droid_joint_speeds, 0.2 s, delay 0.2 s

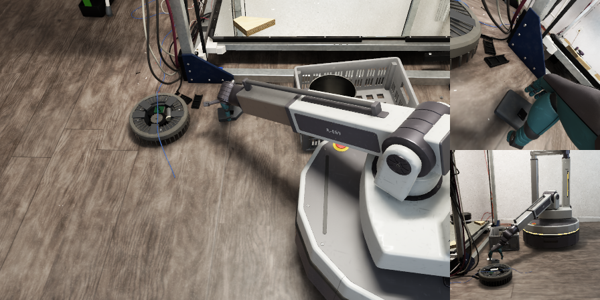R joints 35 67 212 -36 -42 61, 616 -473 46, 0 -1 -100, 27 -96 1, 87, tips 15 -4 122, 21 98 121, 4 99 123, -12 99 119, -28 98 101. Torso joints 12. Camera 302 600 1239, 19 -58 -79, -98 -18 -11

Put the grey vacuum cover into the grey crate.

[0.00, -0.07, 0.023, -0.04, 0.06, 0.06, 0.06, 0.000, 0.000, 0.000, 0.000, 0.000, 0.000, 0.000, 0.000, 0.000, 0.000, 0.000, 0.000, 0.000, 0.000, 0.000, 0.000]
